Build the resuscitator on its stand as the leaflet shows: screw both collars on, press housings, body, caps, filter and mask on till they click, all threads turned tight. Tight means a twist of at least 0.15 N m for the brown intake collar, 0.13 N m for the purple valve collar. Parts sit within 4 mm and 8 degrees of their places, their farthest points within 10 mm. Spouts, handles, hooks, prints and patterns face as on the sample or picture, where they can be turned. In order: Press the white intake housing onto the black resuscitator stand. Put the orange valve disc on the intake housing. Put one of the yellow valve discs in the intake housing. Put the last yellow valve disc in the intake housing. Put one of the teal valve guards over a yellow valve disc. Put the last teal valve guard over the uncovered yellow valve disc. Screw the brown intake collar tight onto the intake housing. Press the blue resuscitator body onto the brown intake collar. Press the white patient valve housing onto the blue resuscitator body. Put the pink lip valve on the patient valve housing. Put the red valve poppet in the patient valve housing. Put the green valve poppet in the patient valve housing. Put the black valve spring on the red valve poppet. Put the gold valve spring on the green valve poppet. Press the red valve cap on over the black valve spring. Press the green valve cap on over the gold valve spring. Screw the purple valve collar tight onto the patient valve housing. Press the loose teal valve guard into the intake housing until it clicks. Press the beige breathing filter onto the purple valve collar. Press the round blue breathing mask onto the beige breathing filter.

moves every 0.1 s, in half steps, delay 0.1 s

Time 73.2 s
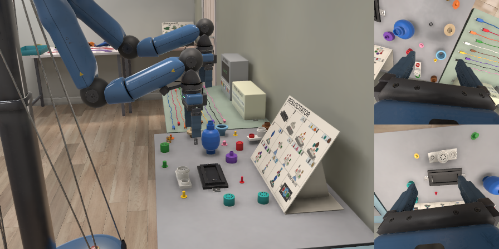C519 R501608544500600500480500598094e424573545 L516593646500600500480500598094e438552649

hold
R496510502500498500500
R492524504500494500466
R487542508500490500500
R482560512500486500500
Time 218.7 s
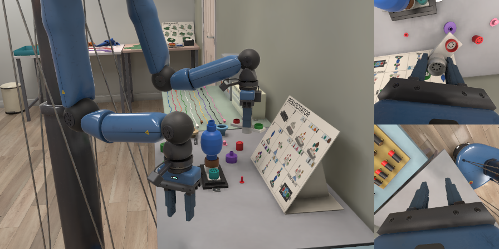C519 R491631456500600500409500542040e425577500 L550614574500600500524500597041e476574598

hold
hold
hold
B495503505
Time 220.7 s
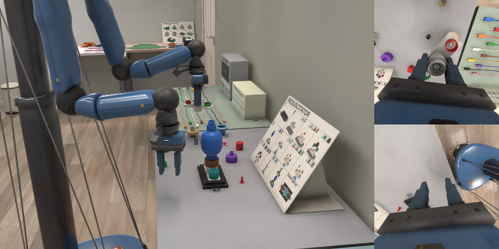C519 R482631515500600500401500517040e407577539 L508614643500600500499500600041e430574647

hold
hold
L500494486500506500500 B500500500
L505490465500512500500
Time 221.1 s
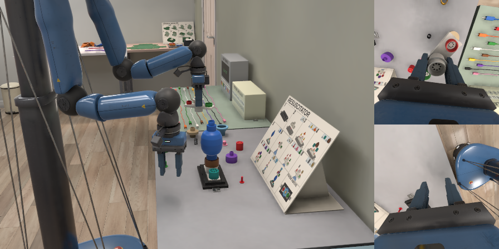C519 R483631515500600500401500517040e407577539 L508614643500600500499500600041e430574647

L509486443500516500500
L512482429500522500500
L513478417498526499500
L511476409498530499500
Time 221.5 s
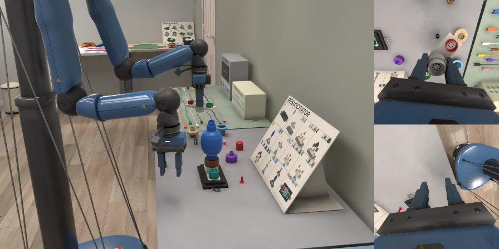C519 R483631514500600500401500517040e407577539 L510611631500600500512500599041e433574644

L511476406498532499500
L512476404498532499500
L513474402499532497500
L511474401499530497500
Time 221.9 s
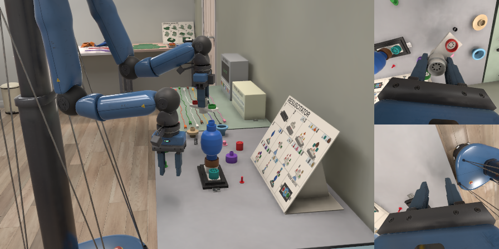C519 R483631515500600500401500517040e407577539 L512606611501600500535500594041e440571637

L510474403498530499500
L510470403498532499500
L508466406500532500500
L505466407500532500500
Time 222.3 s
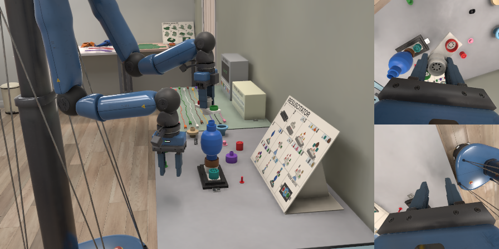C519 R483631514500600500401500517040e407577539 L515600589502600499556500583041e447565626

L503468406500532500500
L502470407502530501500
L501478416501526503500
L501486431499522502500
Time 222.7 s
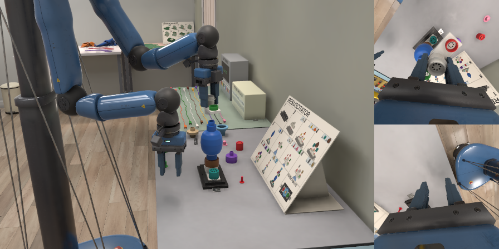C519 R483631514500600500401500517040e407577539 L516593568501600500575499566041e454557614

L501498452499516502500
L500506471499510502500
L499506487
hold
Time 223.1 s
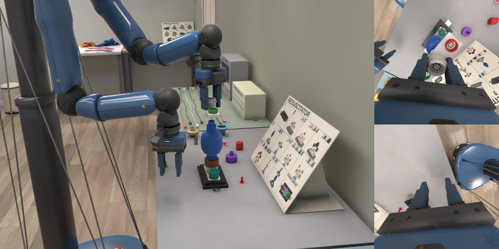C519 R483631514500600500401500517040e407577539 L516592556499600500583501556041e457551607

hold
hold
L501500498501500498500
L502500497
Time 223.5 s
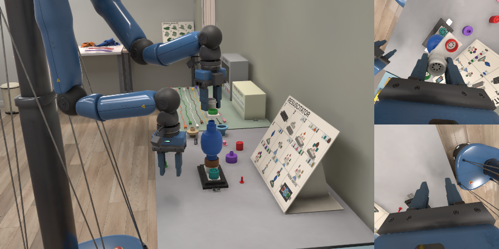C519 R483631514500600500401500517040e407577539 L516592556500600499583501556041e457551607

L502502497
L501506498
L500514500
L499520502
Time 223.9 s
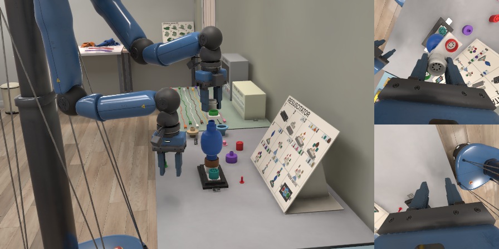C519 R483631514500600500401500517040e407577539 L517593555500600500583500556041e457550606

L499524502
L500526500
L500524500
L500524500
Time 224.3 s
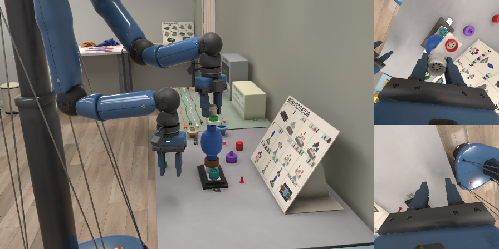C519 R483631514500600500401500517040e407577539 L517599555500600500583500556041e457551607

L499532502
L498542503
L499542504
hold
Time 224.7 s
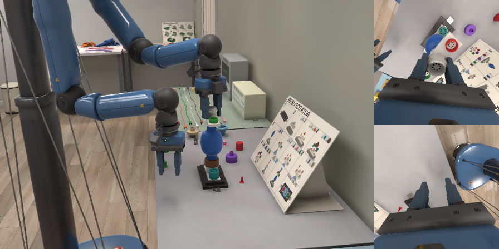C519 R482631515500600500401500517040e407577539 L517599555501600499583500556041e457551607

hold
L499524504
L498510503
L499502502
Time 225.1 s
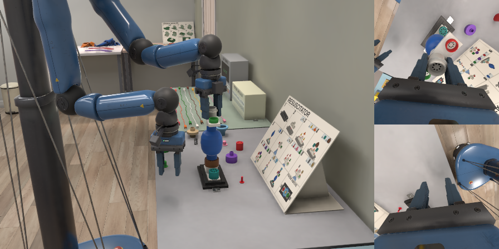C519 R482631515500600500401500517040e407577539 L517599555501600499583500556041e457551607

L499496502
hold
hold
hold
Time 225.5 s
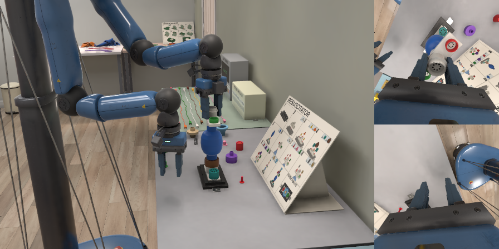C519 R483631514500600500401500517040e407577539 L517599555500600500583500556041e456551607

hold
hold
L500496500500500500510
L499496502500500500507
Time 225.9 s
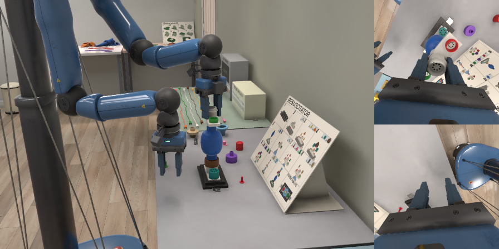C519 R483631514500600500401500517040e407577539 L517599555500600500583500556041e456551607

hold
hold
hold
L500500500
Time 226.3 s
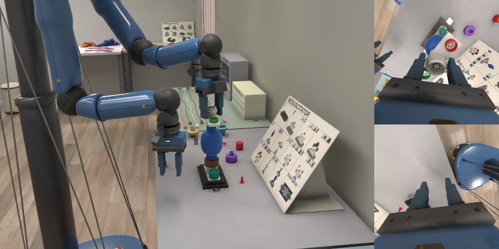C519 R483631514500600500401500517040e407577539 L517599555500600500583500556048e456551607

L500494500
L500484500
L500476500
L498472499
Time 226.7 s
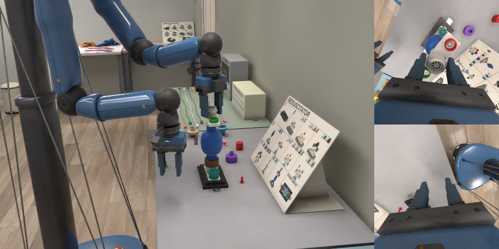C519 R483631514500600500401500517040e407577539 L517597555500600500583500556048e457551607

L499468502
L499466504
L503470521498498499500
L508482549497498498500
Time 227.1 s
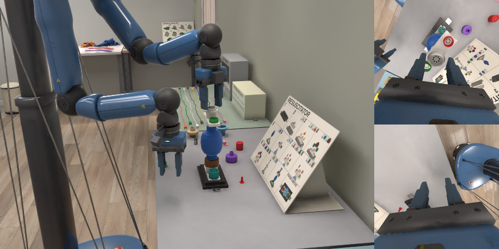C519 R483631514500600500401500517040e407577539 L517590555500600500583500556048e457550606

L513502574494498498500
L515522588492496497500
L517542589495494497500
L519556583496494495500
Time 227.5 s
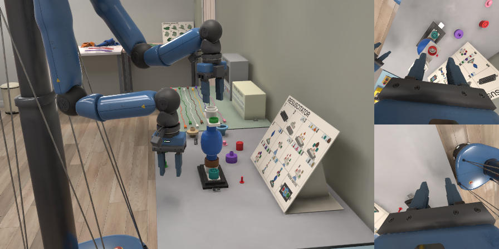C519 R483631514500600500401500517040e407577539 L519590570503600495582501558048e455557616

L519564576496494495494
L518568570498496496500
L518570570498496496500
L519572571498496496494
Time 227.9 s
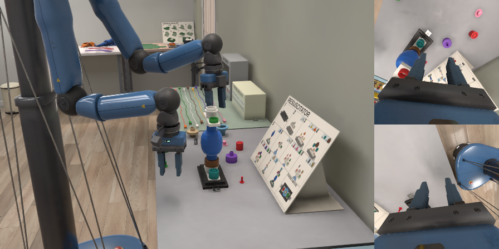C519 R483631514500600500401500517040e407577539 L523604587506600493579500561045e451564627

L519572571498496496494
L518570570498494496494
L519568571497494498494
L518568573497496498494
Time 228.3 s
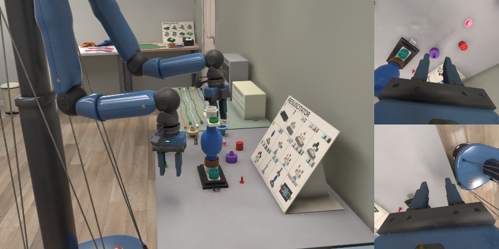C519 R483631514500600500401500517040e407577539 L528620603509599491577499564033e447567635

L519568571498496496500
L519568571498496496500
L517562567498498496500
L514554558498498496500
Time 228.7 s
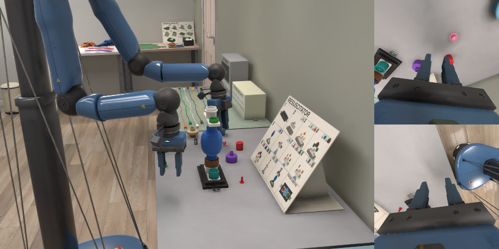C519 R483631514500600500401500517040e407577539 L532636619510599489575500566027e448568641

L512544542
L508534527
L503522514
L501508506500498500500
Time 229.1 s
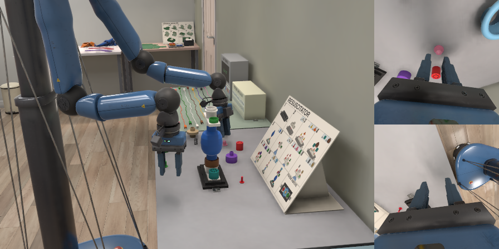C519 R483631514500600500401500517040e407577539 L535646629512598487574500567027e451566644

hold
hold
hold
L501510498
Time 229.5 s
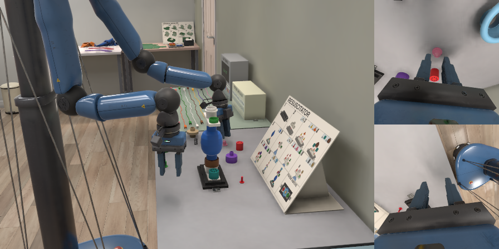C519 R483631514500600500401500517040e407577539 L535647630512598487574500568027e452566644

L502520497
L502522497
L501522498
L500514500
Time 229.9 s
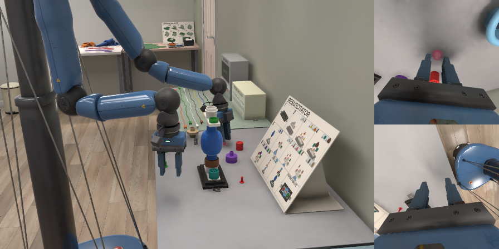C519 R483631514500600500401500517040e407577539 L535652629512598487574500568027e454565644

L499506502
hold
hold
L500498500500502500494
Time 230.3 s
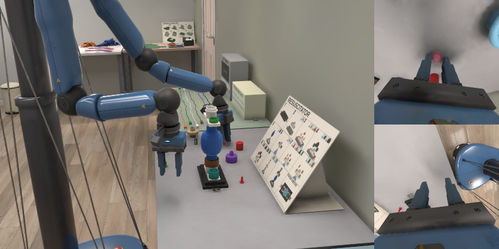C519 R483631514500600500401500517040e407577539 L535653630512598487574500568027e455564644

hold
hold
L500500500
L500500500500498500494
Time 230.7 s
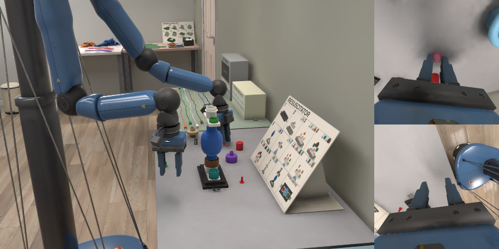C519 R483631514500600500401500517040e407577539 L535653630512598487574500567021e455564644

hold
L498500499500500500494
hold
hold
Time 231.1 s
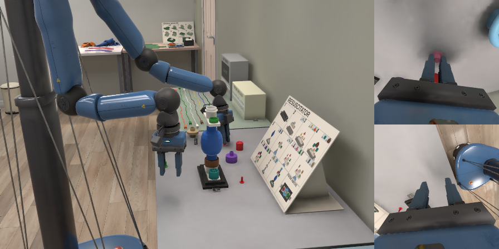C519 R483631514500600500401500517040e407577539 L535653629512598487574500568014e455564644

hold
L498482496500500500495
L498464489
L495450472
L487442455
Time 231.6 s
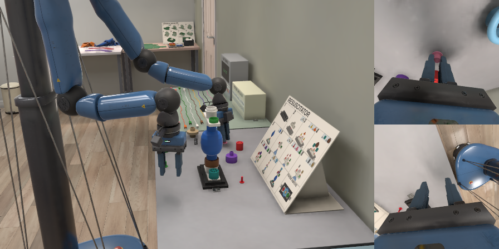C519 R483631514500600500401500517040e407577539 L535649628512598487574500567014e453565644

L483434440
L482428430
L483426426
L482426427
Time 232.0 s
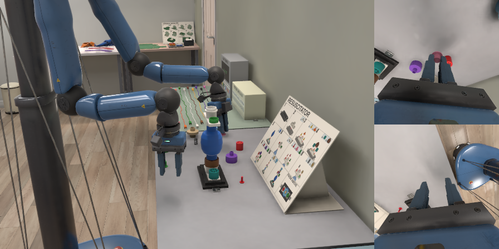C519 R483631514500600500401500517040e407577539 L532635616512598488574499568014e447568640

L482426427
L482426427
L482426427
L482424430
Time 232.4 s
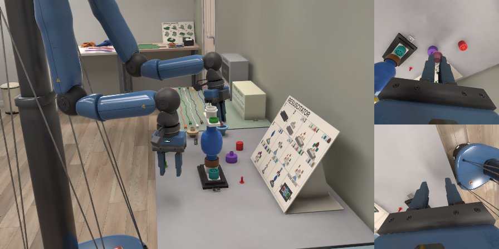C519 R483631514500600500401500517040e407577539 L528618599512598488574499568014e446568634

L482422430
L482424430
L483424428
L483426428
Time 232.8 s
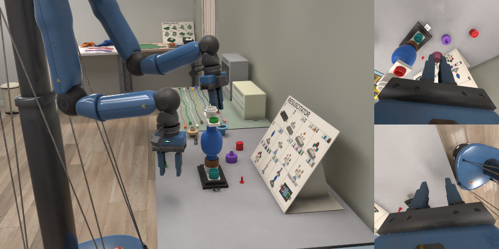C519 R483631514500600500401500517040e407577539 L524601584512598488574499568014e449565627

L481430424
L481440422
L482460423
L485478429
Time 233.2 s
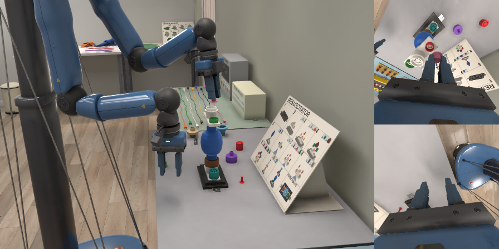C519 R483631514500600500401500517040e407577539 L520586567512599488574499568014e453559617

L490498447
L495510468
L498510489
hold
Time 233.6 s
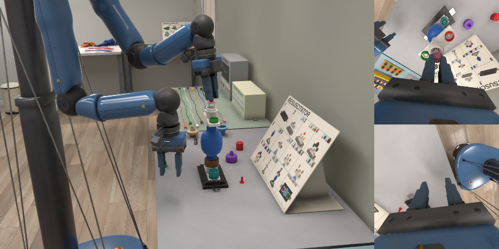C519 R483631514500600500401500517040e407577539 L517584555512599488574499568014e453555610

L500500500
hold
hold
L497502501
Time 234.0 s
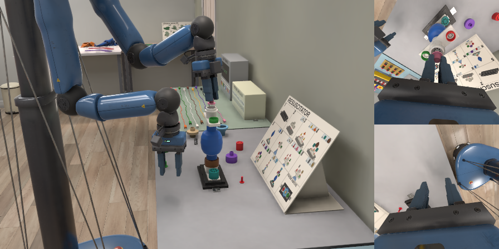C519 R483631514500600500401500517040e407577539 L517585554512598487574500568014e453555610

L499506502
L500512500
L499518502
L499522502
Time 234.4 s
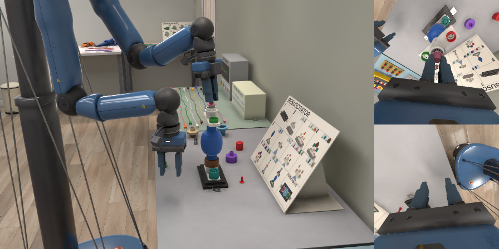C519 R483631514500600500401500517040e407577539 L517586554512598487574500567014e453556610

L500520500
L500510500
hold
hold
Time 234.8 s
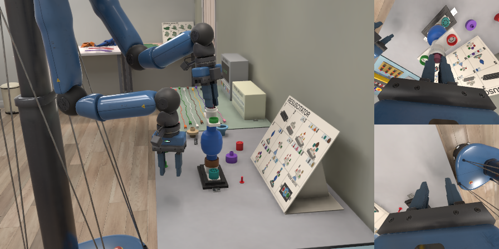C519 R483631514500600500401500517040e407577539 L517590554512598487574500567014e452556611

L500500500500500500510
L500500500500500500506
hold
hold
R500500500500500500480 L500490500
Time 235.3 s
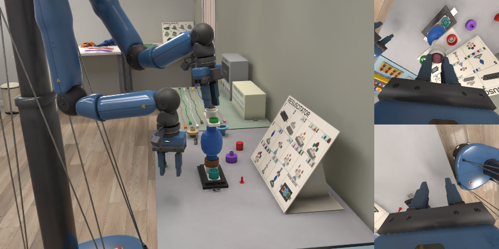C519 R483631514500600500401500517040e407577539 L517590554512599488574500567024e452556611

L500474500
L490472515496500499500
L476490539488502499500
L461514561484502499500
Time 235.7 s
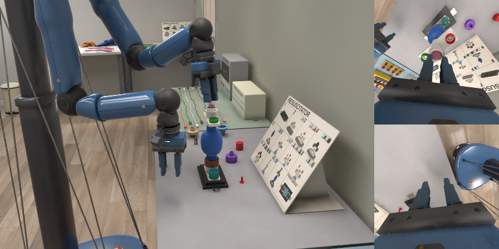C519 R483631514500600500401500517027e407577539 L516586556512598485574501567020e452557612

L453530572479500498500
L449542572479500498500
L443550566484502499500
L440556556487500498500
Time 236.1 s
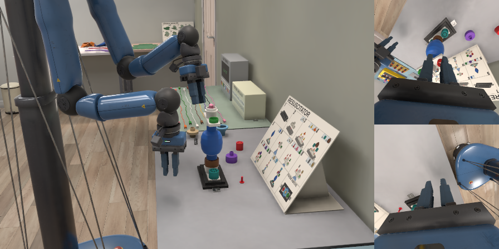C519 R483631515500600500401500517020e407577539 L505593572514595471575510566020e439569627

L437560547491500496500
L433564539493500496500
L429568529
L429570519501500496500
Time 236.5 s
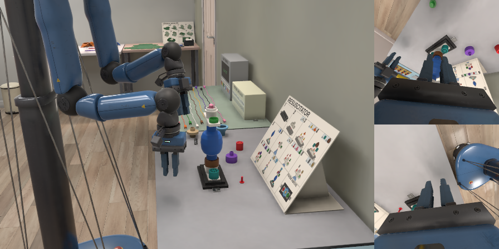C519 R483631514500600500401500517020e407577539 L491607582516592464575512565020e419576642

L429570512503498495500
L429568505508498496500
L433564498511498495500
L443554495511498495500
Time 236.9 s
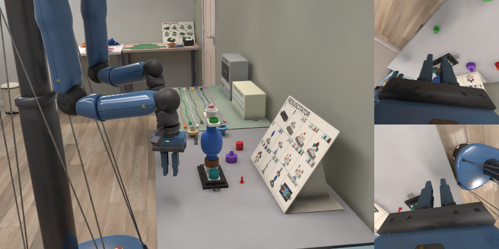C519 R483631514500600500401500517020e407577539 L475622584520593468575507566020e403577652

L455544496511498495500
L471528497
L488510499503500499500
hold
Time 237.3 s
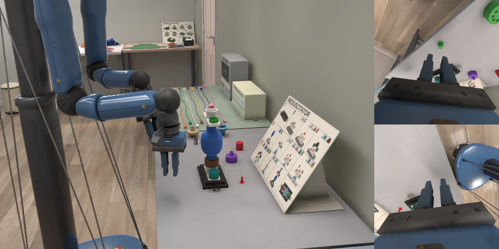C519 R483631514500600500401500517020e407577539 L466631583523594474574500567020e400576658

L500500500
hold
R500504500 L500504500
R500514500e500516500 L500514500e500516500
R500524500e500528500 L500524500e500528500
